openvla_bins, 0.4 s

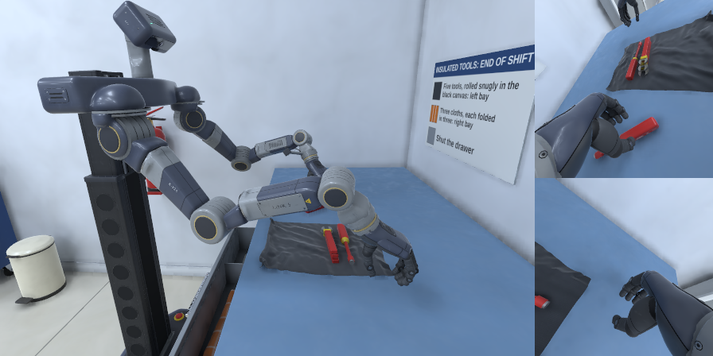R 257 205 619, 4 93 37, 99 0 -11, 36, tips 15 21 124, 21 72 125, 4 72 125, -13 72 122, -27 75 109. L 193 69 1102, 0 96 27, -56 -23 80, 36, tips 14 -22 124, 21 -72 126, 4 -72 126, -13 -73 122, -27 -74 110. Base. Camera 1282, -4 -95 -30

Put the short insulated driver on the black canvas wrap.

128 128 128 128 128 128 97 128 128 128 128 128 128 128 128 128 128 128 128 128 128 128 130 145 136 128 132 130 95 128 128 128 128 128 128 128 128 128 128 128 128 128 128 128 128 128 128
